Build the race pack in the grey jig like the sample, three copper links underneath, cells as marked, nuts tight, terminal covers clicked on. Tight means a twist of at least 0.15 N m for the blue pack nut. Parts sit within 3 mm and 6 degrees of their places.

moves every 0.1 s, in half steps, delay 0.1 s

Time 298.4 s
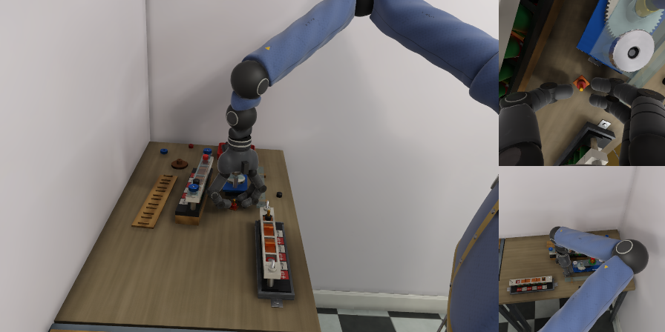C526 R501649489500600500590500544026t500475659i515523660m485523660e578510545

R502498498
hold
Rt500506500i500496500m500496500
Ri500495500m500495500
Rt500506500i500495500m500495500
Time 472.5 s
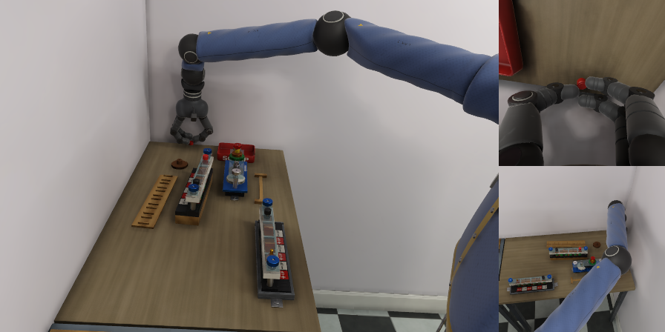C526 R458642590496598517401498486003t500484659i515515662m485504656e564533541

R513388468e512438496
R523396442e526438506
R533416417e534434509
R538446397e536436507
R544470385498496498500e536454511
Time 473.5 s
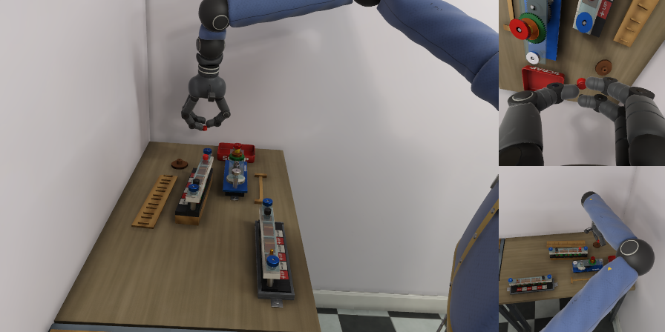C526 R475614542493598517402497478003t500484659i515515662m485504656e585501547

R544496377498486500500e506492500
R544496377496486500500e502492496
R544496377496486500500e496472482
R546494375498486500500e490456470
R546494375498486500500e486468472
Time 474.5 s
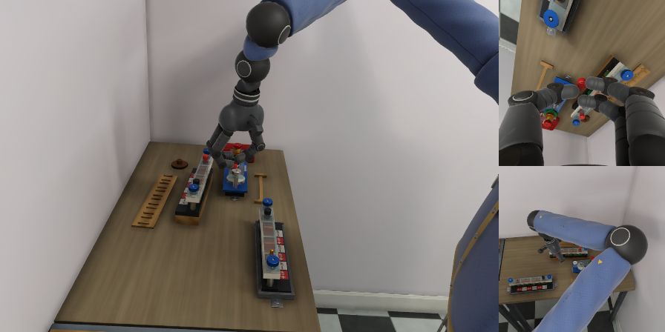C526 R500612476488598515411496454003t500484659i515515662m485504656e579486533

R544494375498492500500e459488453
R544496375e453490445
R544498375498498498500e447490439
R544508377e441496433
R542520383e437506429
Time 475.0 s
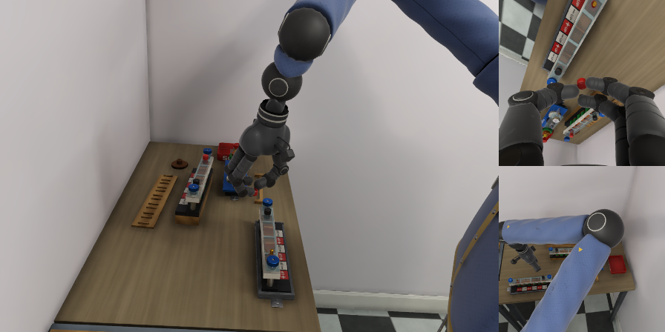C526 R512611442486598514414495450003t500484659i515515662m485504656e565482515

R534544407e439526441
R523562434e443542459
R513558466e458542479
R504538490
R502518498
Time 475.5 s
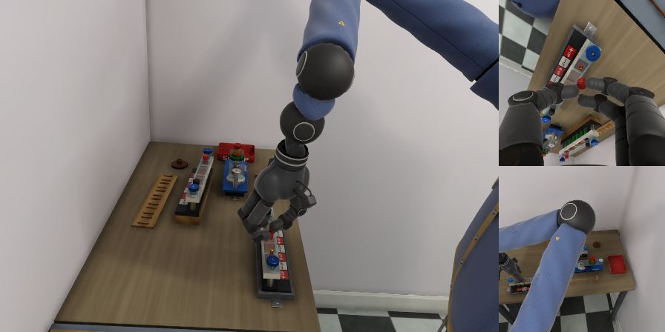C526 R519625424487598513414496450003t500484659i515515662m485504656e552489504

hold
hold
hold
hold
hold
Rt500507496i500487492
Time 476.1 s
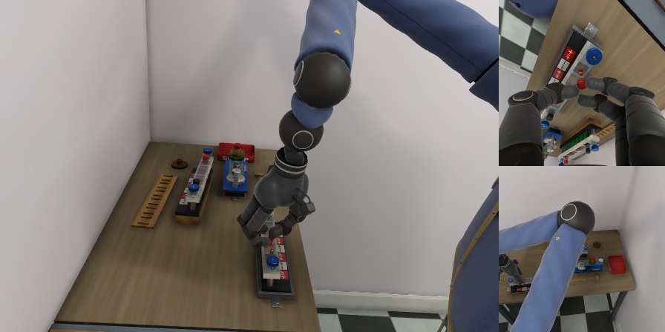C526 R519626424487598513414495450003t500484659i515515662m485504656e551490504

hold
hold
hold
hold
R500500498
hold
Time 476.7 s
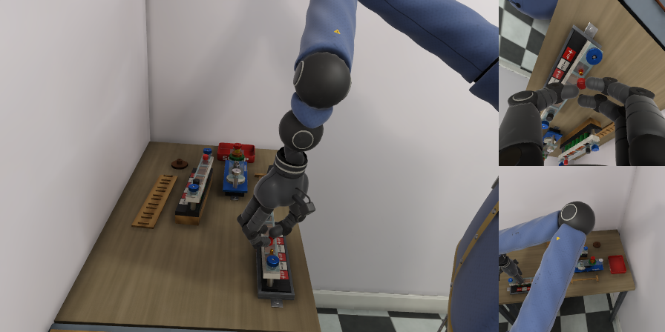C526 R519626424487598513414495450003t500484660i515514662m485504656e551490504

hold
hold
R504500492
R508500488
R510500486500498500500
R508500486
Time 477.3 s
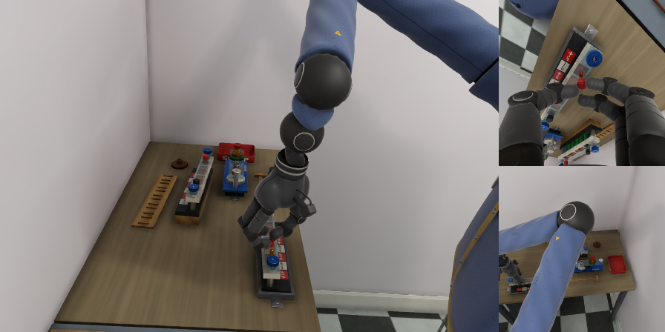C526 R520627423487598513414495450003t500484660i515514662m485504656e550490503

R504502490
R502502496
R502504498
R502506498
R500508498
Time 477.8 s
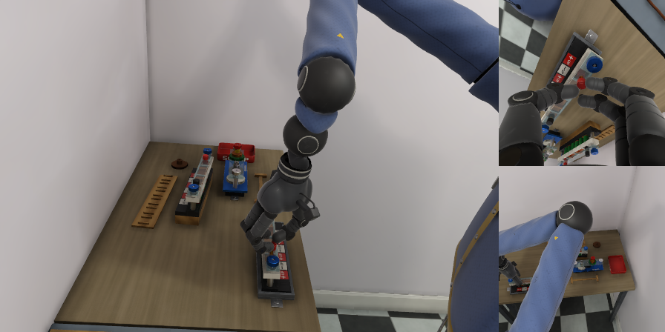C526 R521628421487598513414495449003t500484660i515514662m485504656e549491502

R500508496
hold
hold
hold
R500500498
hold
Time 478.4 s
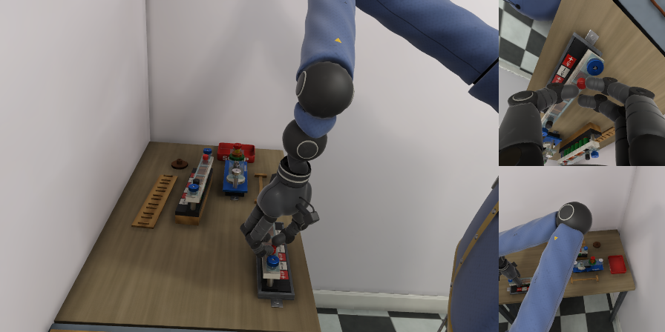C526 R520630421487598513414495449003t500484660i515514662m485504656e549492502

R500500498
R502500498
hold
hold
hold
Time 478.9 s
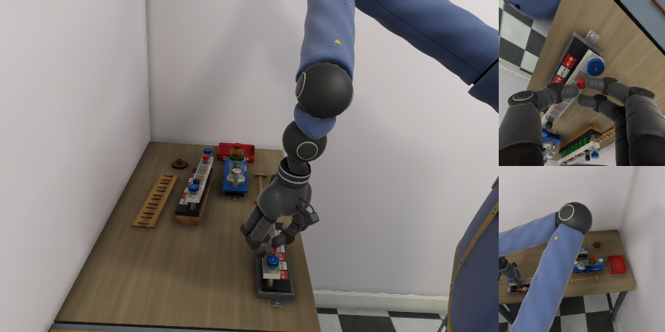C526 R521630421487598513414495449003t500484660i515514662m485504656e548493502

Rt500504498i500493496
Rt500499500i500499500
Rt500498500i500502500m500502500
Rt500497500i500503500m500503500
Rt500496500i500505500m500505500
Rt500494499i500506499m500511501
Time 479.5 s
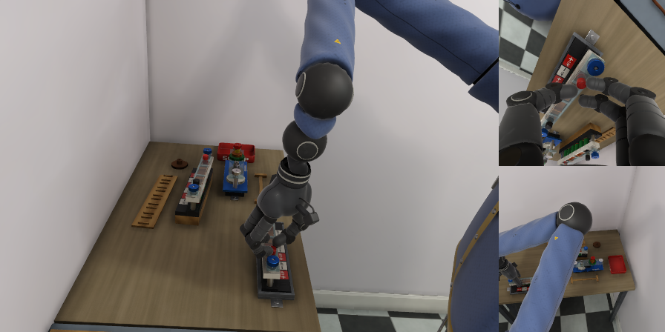C526 R521630421487598513414495449009t500481660i515517662m485507656e548493502

Rt500497499i500504499m500511502
Rt500499499i500502499m500509503
Rm500506502
Rt500501500m500503502
Rm500502501
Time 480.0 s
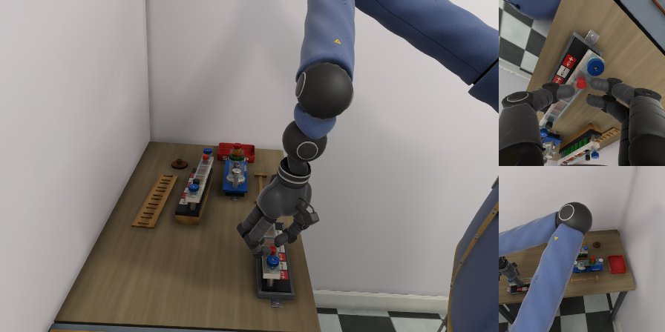C526 R521630421487598513414495449019t500478659i515521660m485519660e548493502

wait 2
R500490498
R498482496498500498500
R492484486490500490500
R484494478482500484500
R482500482484500484500e505528534
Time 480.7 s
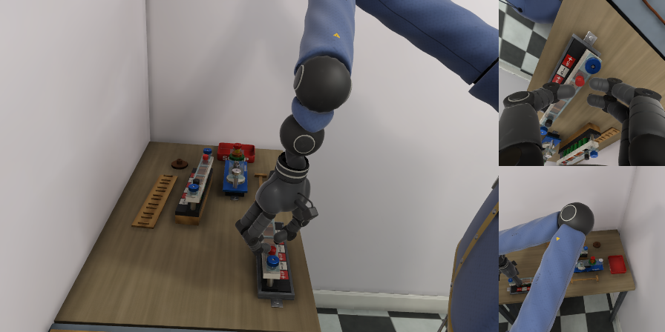C526 R519627419492599507414497449019t500478659i515521660m485520660e550495507

R488500486488500488500e504520520
R496504488494500494500
R500508494498500498500
R500510496
R500512498
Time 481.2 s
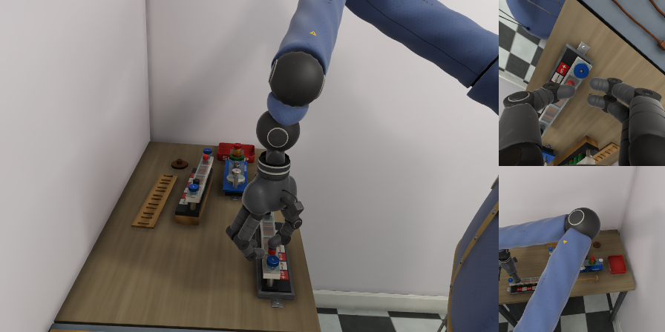C526 R517629417500600500414500449019t500478659i515521660m485520660e550498509

R500514498
R502518498
R502522498t500498503
R500524498t500497505
Rt500496506
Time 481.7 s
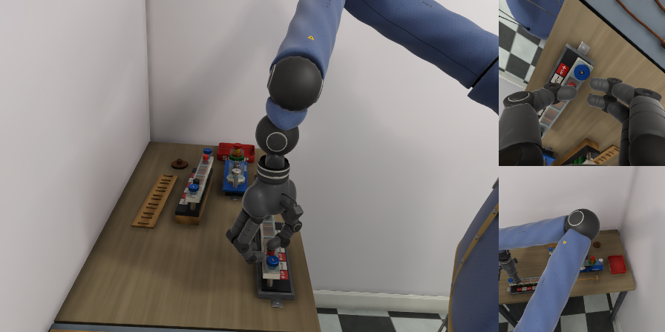C526 R517631417500600500414501449017t500481654i515521660m485520660e549500509

Rt500496507
Rt500495508
Rt500495509
Rt500494510
R500508496t500494510
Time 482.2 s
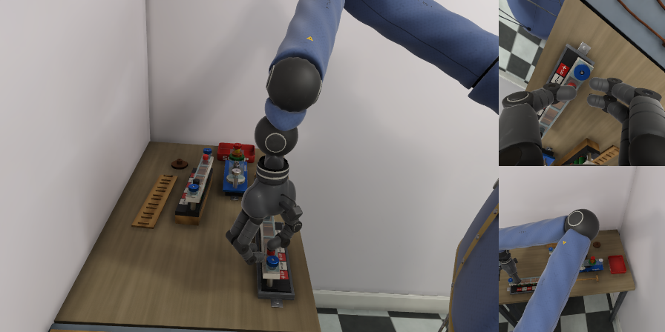C526 R517631417501600501414501449017t500480654i515521660m485520660e549500509

R500496498t500494511
R500488498t500493510
R502480498e512486508
R504486498t500495504
R504492498t500498500
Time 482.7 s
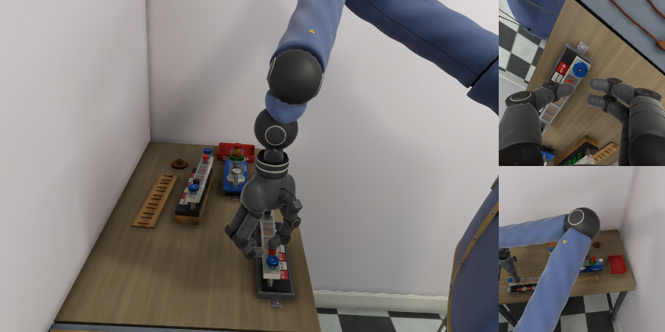C526 R517627417500600500414500449024t500474666i515521660m485520660e551497509

Rt500503494
R500498498t500505493
hold
hold
hold
R500486498t500491500i500508500m500509500
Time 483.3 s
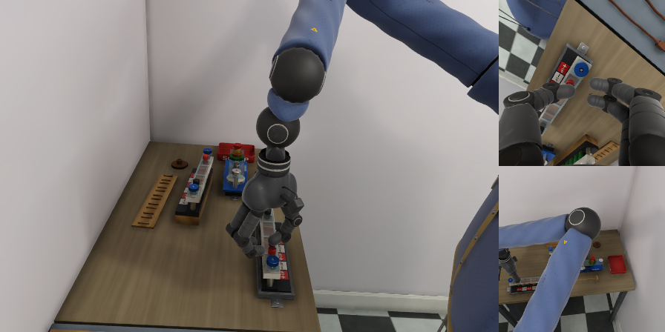C526 R517627417500600500414500449019t500478659i515521660m485520660e551497509

R500472498t500484502i500517504m500518504
R502456496t500483510i500524517m500524517
R508444496t500484515i500518515e524464504
R518428498e534452509
R530418498e540450513
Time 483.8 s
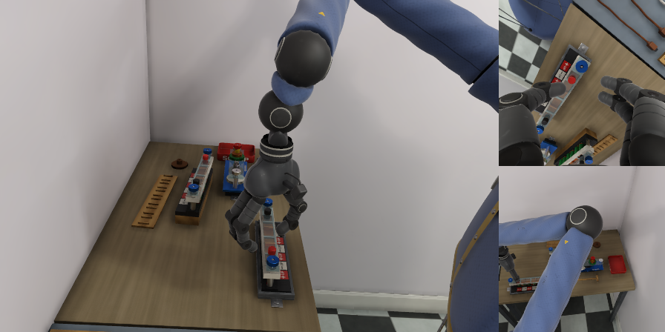C526 R518616417500600500414500449065t500457671i515545676m485545676e557488510

R538420499e542454513
R536428497e540460513
R526448496t500499500e530472508
R514468498e518484506
R506486498
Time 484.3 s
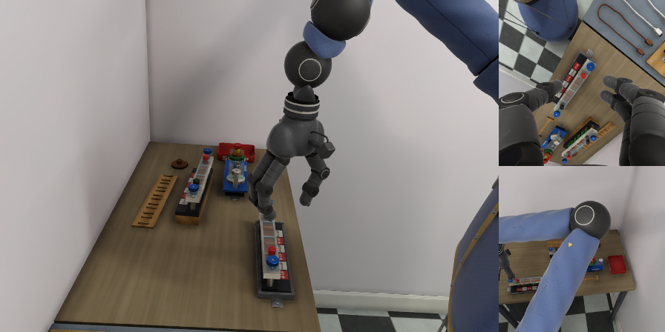C526 R527598417499600500414499449069t500454675i515546676m485546677e566477513

hold
R502500496
hold
hold
hold
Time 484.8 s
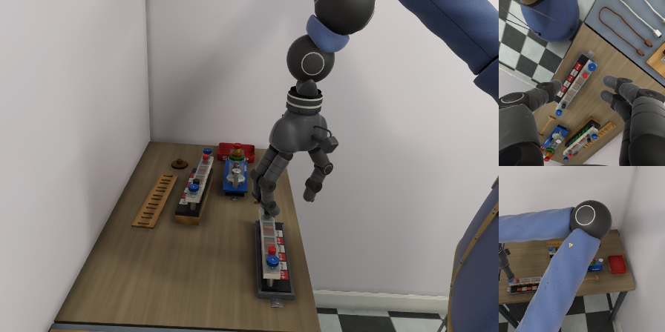C526 R527597417500600500414500449070t500453675i515546676m485546677e566477513

hold
hold
hold
hold
hold
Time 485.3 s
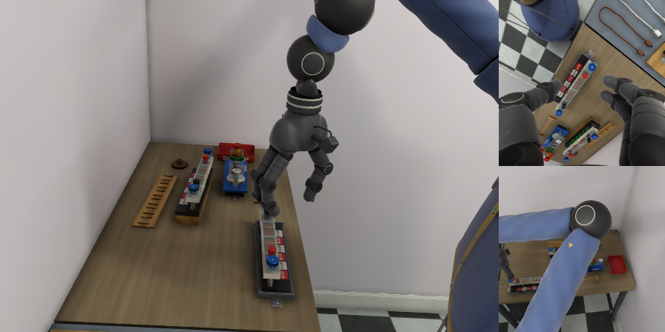C526 R527597417500600500414500449070t500453675i515546676m485546677e566477513

done
